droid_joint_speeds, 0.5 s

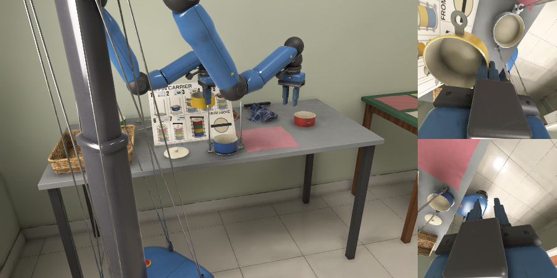R joints 17 25 90 0 -115 -19, 548 -355 267, 0 0 -100, 3 -100 0, 30. L joints -28 14 99 0 -114 -1, 459 11 234, -1 0 -100, -50 -87 0, 6. Torso joints 841. Base. Camera -688 -907 715, 71 57 -42, 61 -79 -4

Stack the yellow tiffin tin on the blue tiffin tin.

[0.00, 0.00, 0.00, 0.00, 0.00, 0.00, 0.68, -0.07, 0.33, -0.40, 0.00, 0.08, -0.29, 1.00, 0.000, 0.000, 0.000, 0.000]
